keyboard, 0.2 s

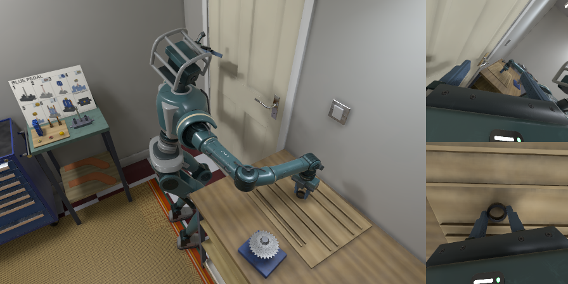R 404 1025 806, 1 100 -1, 71 -1 -71, 41. L 5 654 1525, 79 7 -61, -53 -42 -74, 110. Base. Camera 1063, -1 66 75, 100 1 0

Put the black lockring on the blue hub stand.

R> a10 r20 s13 q5 x5
